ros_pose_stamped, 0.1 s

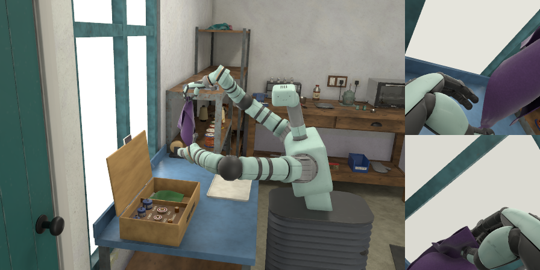R 638 -66 436, 37 -9 -93, 93 1 37, 0, tips 13 37 102, 18 47 104, 4 47 104. L 619 -19 193, -21 -95 -23, -95 15 26, 40, tips 13 -13 105, 18 -66 105, 4 -66 105. Base. Camera 291 1589 758, 16 -95 -28, -98 -17 3
right_pose: {position: {x: 0.6378, y: -0.0656, z: 0.4356}, orientation: {x: 0.698, y: 0.690, z: 0.103, w: 0.164}}
right_gripper: {position: 0.0000}
right_thumb: {thumb_x: 0.0134, thumb_y: 0.0366, thumb_z: 0.1023}
right_index: {index_x: 0.0183, index_y: 0.0475, index_z: 0.1042}
right_middle: {middle_x: 0.0039, middle_y: 0.0474, middle_z: 0.1038}
left_pose: {position: {x: 0.6188, y: -0.0189, z: 0.1934}, orientation: {x: 0.569, y: -0.538, z: 0.320, w: 0.533}}
left_gripper: {position: 0.0402}
left_thumb: {thumb_x: 0.0131, thumb_y: -0.0128, thumb_z: 0.1045}
left_index: {index_x: 0.0180, index_y: -0.0656, index_z: 0.1052}
left_middle: {middle_x: 0.0036, middle_y: -0.0656, middle_z: 0.1051}
base: {forward: 0.0000, left: 0.0000, turn_left: 0.000}

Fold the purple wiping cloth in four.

right_pose: {position: {x: 0.6376, y: -0.0653, z: 0.4358}, orientation: {x: 0.697, y: 0.690, z: 0.103, w: 0.164}}
right_thumb: {thumb_x: 0.0149, thumb_y: 0.0496, thumb_z: 0.0962}
right_index: {index_x: 0.0172, index_y: 0.0379, index_z: 0.1002}
right_middle: {middle_x: 0.0039, middle_y: 0.0436, middle_z: 0.1020}
left_pose: {position: {x: 0.6139, y: -0.0391, z: 0.1887}, orientation: {x: 0.569, y: -0.538, z: 0.320, w: 0.533}}
left_gripper: {position: 0.0400}
left_thumb: {thumb_x: 0.0130, thumb_y: -0.0131, thumb_z: 0.1045}
left_index: {index_x: 0.0180, index_y: -0.0654, index_z: 0.1052}
left_middle: {middle_x: 0.0035, middle_y: -0.0654, middle_z: 0.1051}
base: {forward: 0.0000, left: 0.0001, turn_left: 0.000}
